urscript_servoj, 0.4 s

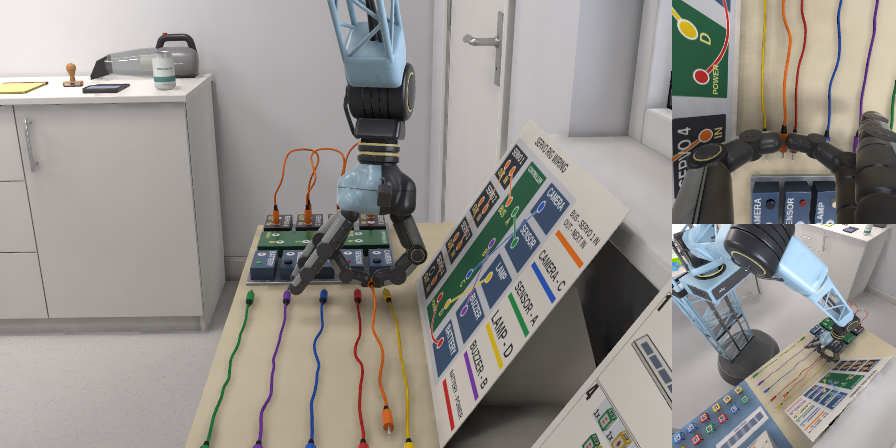R joints 19 70 36 96 115 -51 72, 691 27 33, -14 -18 -97, -94 33 7, 2, tips 0 -14 157, 30 107 171, 0 11 160, -30 108 169. Torso joints 580. Base. Camera 339 -862 463, 30 89 -33, 95 -33 -2
servoj([0.3383, 1.2225, 0.6253, 1.6747, 2.0149, -0.8868, 1.2620])
rq_move(251)
set_thumb([0.000, -0.014, 0.157])
set_index([0.030, 0.107, 0.171])
set_middle([0.000, 0.011, 0.160])
set_ring([-0.030, 0.108, 0.169])
set_torso([0.580])
set_base([0.000, 0.000, 0.0000])

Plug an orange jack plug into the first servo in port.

servoj([0.1480, 1.2802, 0.5811, 1.4985, 2.0967, -1.1985, 1.2435])
rq_move(255)
set_thumb([0.000, 0.003, 0.147])
set_index([0.030, 0.108, 0.170])
set_middle([0.000, -0.016, 0.140])
set_ring([-0.030, 0.095, 0.176])
set_base([0.000, 0.000, 0.0003])
